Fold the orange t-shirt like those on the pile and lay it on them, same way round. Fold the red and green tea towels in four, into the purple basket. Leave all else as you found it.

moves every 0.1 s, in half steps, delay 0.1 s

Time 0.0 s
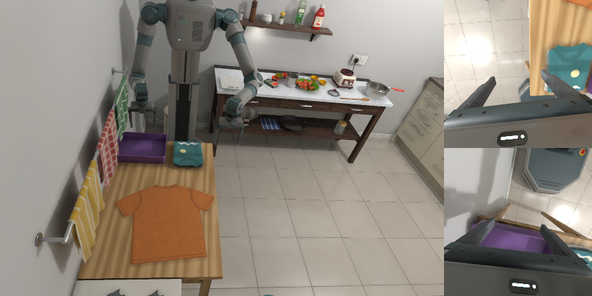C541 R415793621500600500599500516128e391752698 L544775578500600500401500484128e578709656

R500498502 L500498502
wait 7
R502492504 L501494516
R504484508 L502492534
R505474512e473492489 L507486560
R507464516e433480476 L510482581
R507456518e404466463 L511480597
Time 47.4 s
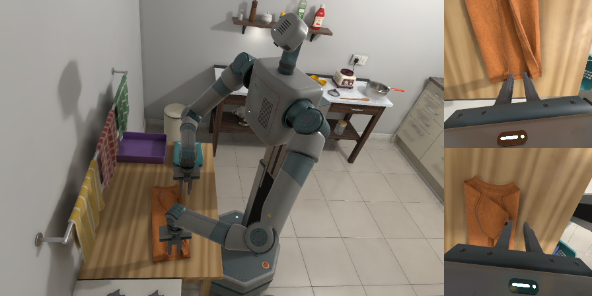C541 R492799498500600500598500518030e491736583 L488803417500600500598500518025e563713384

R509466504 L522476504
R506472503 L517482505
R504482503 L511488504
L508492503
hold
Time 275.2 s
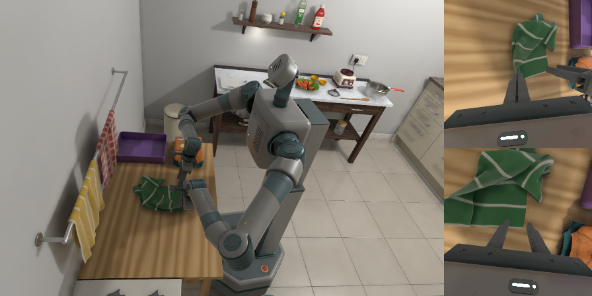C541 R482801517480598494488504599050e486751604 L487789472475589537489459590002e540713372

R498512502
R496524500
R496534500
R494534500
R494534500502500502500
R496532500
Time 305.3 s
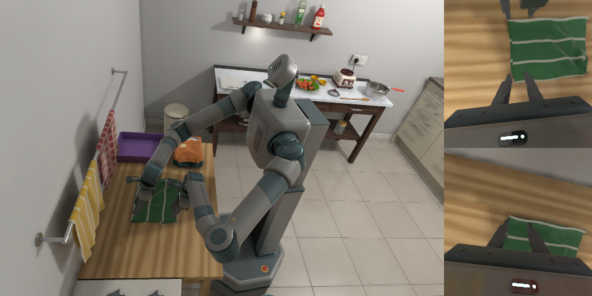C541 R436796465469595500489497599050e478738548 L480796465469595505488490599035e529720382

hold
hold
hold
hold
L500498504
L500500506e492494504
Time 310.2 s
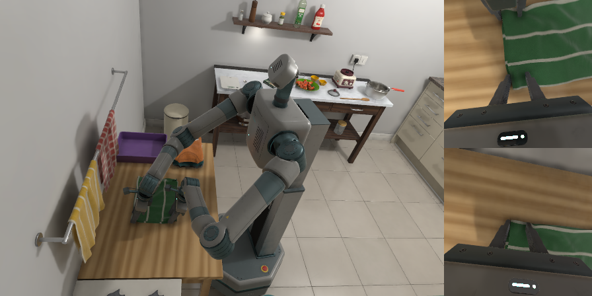C541 R433811464469595501493497600044e482742543 L477811467469595501493496600041e526728389

R500504506500500500497
R500504508 L502506504500500498497
R500506506500500500497
R500506508 L502504502500500500497
R500504508502500500497 L500506504
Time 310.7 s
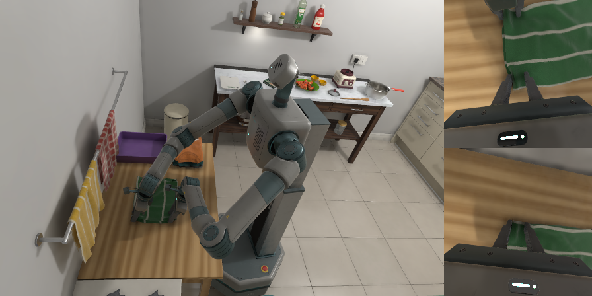C541 R433811464469595501493496600035e482742544 L477811467469595502493496600034e526728389

L502506502498500500497
R500504506500500500497 L502504504
R500506508 L502506502498500498497
R500506508500500500497 L500506504500500498500
L502506504500500500497
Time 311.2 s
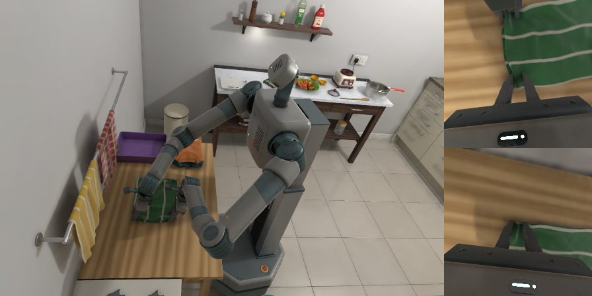C541 R432811465469595502493495600026e482742544 L477811468469595502493496600026e526728389

R500506506502500500497 L502504504500500500500
R498504508 L502506502500500500497
R498506506500500500497 L500506504
R500506508 L502506504500500500497
R500504508500500500497
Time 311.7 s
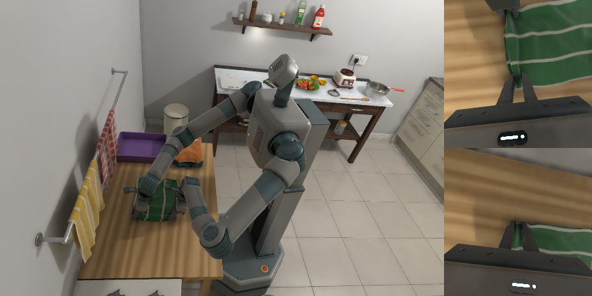C541 R432811466469595503493494600020e482742544 L476811468469595503493495600020e526729389

L502506504500500500497
R500506508502500500497
L502506504500500498497
R500506508502500500497
L500506504
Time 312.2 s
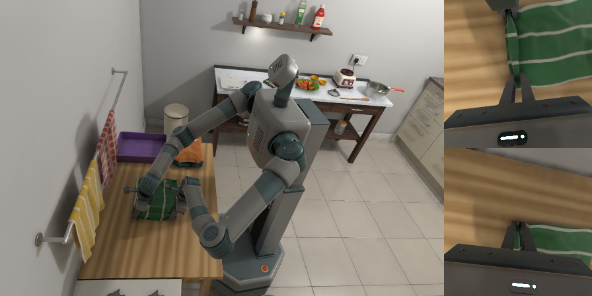C541 R432811466468595503492494600014e482742544 L476811469468595503493494600014e526729389

R500506508502502500497 L500506506502500500500
hold
R500506508502500500497 L502504506502500500497
hold
R498506508 L502506506
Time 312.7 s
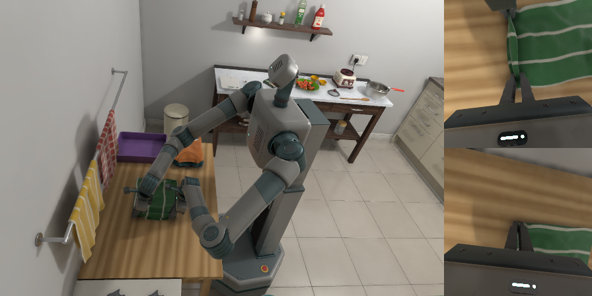C541 R432811467468595505493493599005e482742544 L476811469468595504493493600013e526729389

R498506510 L500506506
hold
R500504510502502500507 L502504506
R500506510 L502504508
hold
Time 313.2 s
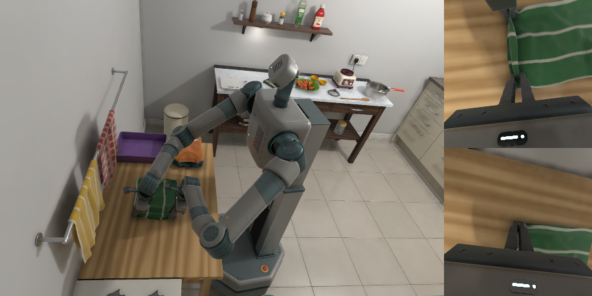C541 R432811467468595505493493599005e482742544 L476811470469595504493493600013e526729390

R500506510500500500507 L500506508
hold
R498506510
hold
hold
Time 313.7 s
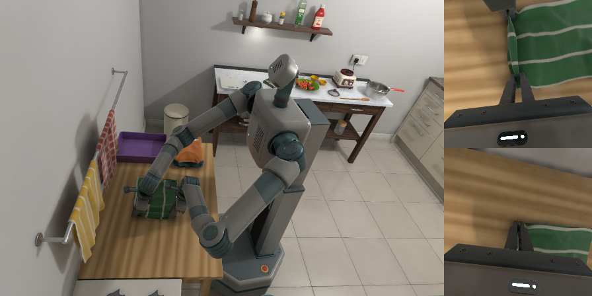C541 R432811468468595505493492599006e482742545 L476811471469595504493493600013e526729390

hold
R500506506500500500490 L502504504500500500493
R500504506 L502504504500500500493
L502504502500500500495
L504504502500500500495
hold
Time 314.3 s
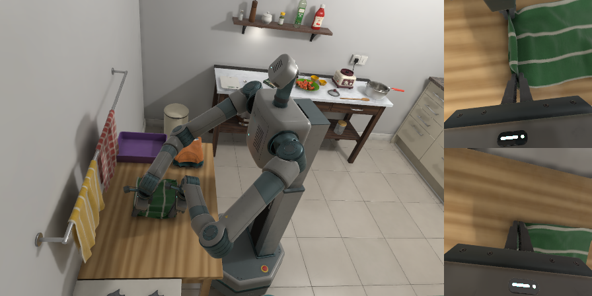C541 R432811468468595505493493599005e481742545 L476811471468595504493493600006e526729390

R500502506
L502506500500500498500
L502506500500500498490
hold
hold
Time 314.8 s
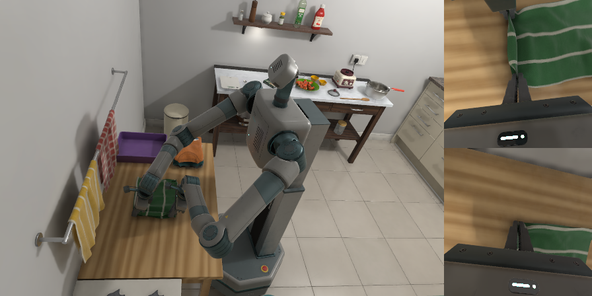C541 R432811468469595505493493599005e481742545 L476811471468595505493493600004e526729390

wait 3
R502492504502500500500 L502496500
R502480504 L502484502
R502460504 L500466504502500500500
R500444506502502500500 L498452506
R500436510 L498440510
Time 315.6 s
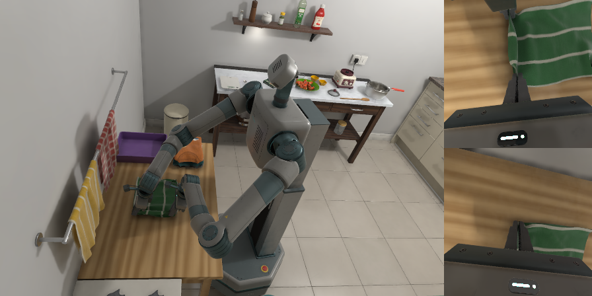C541 R432808468469595506493491599005e481741545 L476808471469595505493492599003e526728390

R502434510 L501438512
R503436514498500500500 L501436514500498502500e482466501
R501438516 L499438516
R499438520496500502500 L499440520500500502500
R499440522 L499442524500500502500
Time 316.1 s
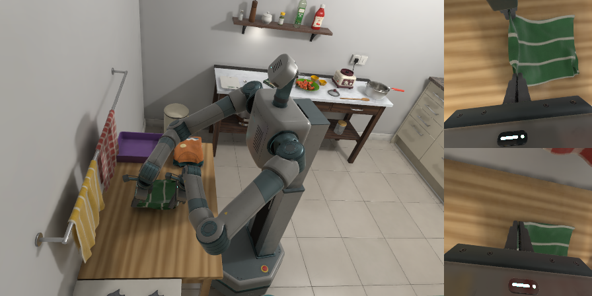C541 R432794471468595505493492599005e477736548 L476795473468594506492491599003e523722389

R497440526 L499442526
R497442528498500500500 L497442528500500504500
R499450526498500500500 L499450526
R499462524 L499462522
R501476516 L501476514
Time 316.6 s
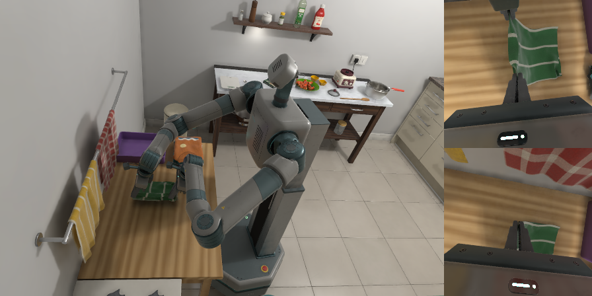C541 R432783476468595504493494600005e473732554 L475783479466594506493491599003e518717392

hold
hold
hold
hold
R498484506496500502500 L500486508498498502500
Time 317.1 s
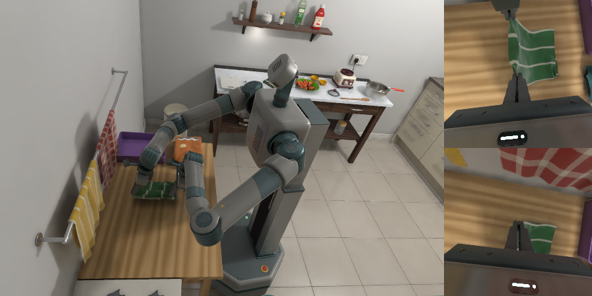C541 R431781477468595504493494600005e473731556 L475781480466594506493491599003e517716393

R496470508494498504500 L497472512498496504500e483484515
R491450512492496506500 L491452520496496508500e473476523
R491436512492494508500 L489438525494494510500e465466530
R486426511490492510500 L487428525495492512500
R484424507490492510500 L485424521495492512500
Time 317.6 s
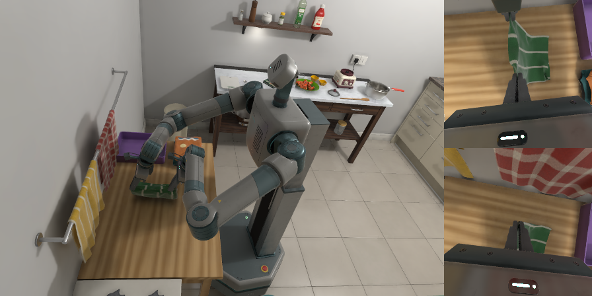C541 R430772478464593499491497600005e471730560 L473773483461592503490493599003e513712396

R484424501490492510500 L483426513495492512500
R484424497490492510500 L482426507495492514500
R482426493493490512500 L480424501495490514500
R479424487493490512500 L478424499497488514500e481452519
R479426479493488512500 L476424495497486514500
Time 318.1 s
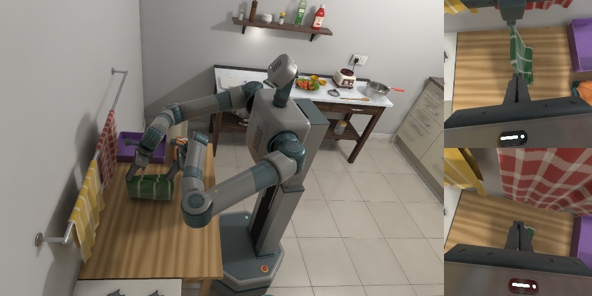C541 R426757478457590490484503599005e467723564 L469757484453588497484495599003e507704402

R479428475493488512500 L474426493497486516500
R483440473494490510500 L476436493497488514500
R487452477494492508500 L482450495496490510500
R491470486 L490470496498494506500
L496484498
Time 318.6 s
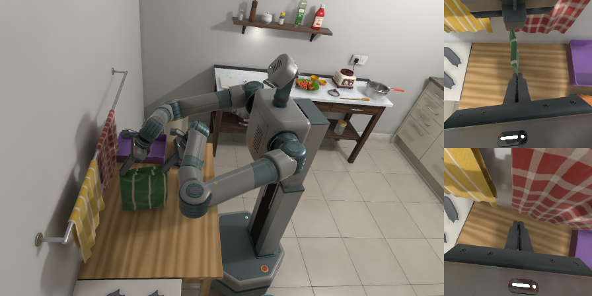C541 R421743473451586483477506597005e465715563 L464744483445583490476495597003e503694406

R500494500
hold
hold
hold
hold
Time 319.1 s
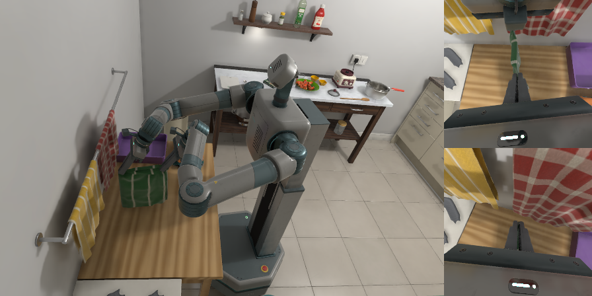C541 R421743472451585483476506597005e465715563 L463743483445583490476495597003e503694406

hold
L504498500
hold
hold
hold
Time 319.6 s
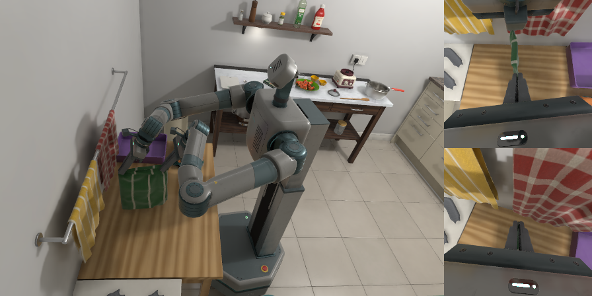C541 R421743472451585483476506597005e465715563 L464743483445583490476495597003e503694405

hold
B499497498
B498487492
B495472483
B492457474
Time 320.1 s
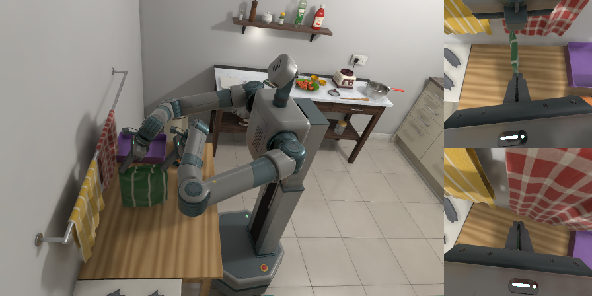C541 R420743477450585484478505597005e466715566 L463743486444583492477494597003e502694408

B490448468
B489445466
B489447468
B491455472
B494467479
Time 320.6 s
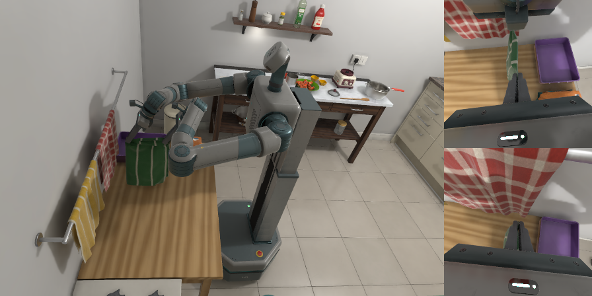C541 R416743530449585489489507599005e471715609 L459743534444583497489496599003e489694447

B496482488
hold
hold
hold
hold
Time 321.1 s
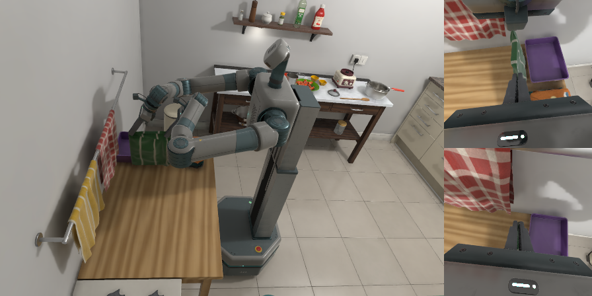C541 R416743539449585491492506600005e474715622 L460743542444583500492495600003e487694460

hold
hold
hold
hold
hold
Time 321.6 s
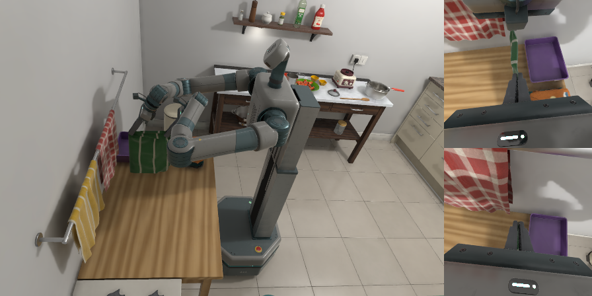C541 R416743541449585491492506600005e474715623 L460743544444583499492495600003e486694461

hold
hold
hold
hold
hold
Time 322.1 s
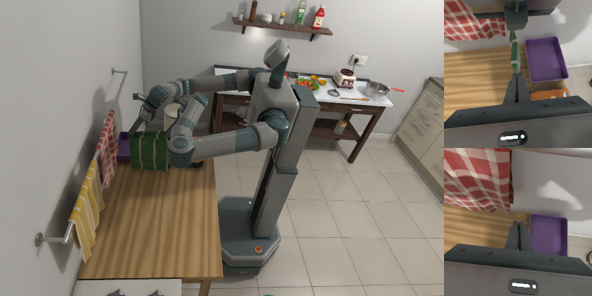C541 R416743540449585491492506600005e474715623 L460743543444583499492495600003e486694461

hold
hold
hold
hold
hold
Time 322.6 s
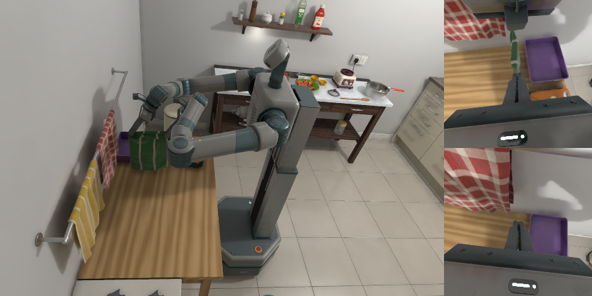C541 R416743540449585491492506600005e474715623 L460743543444583499492495600003e486694461

hold
hold
hold
hold
hold
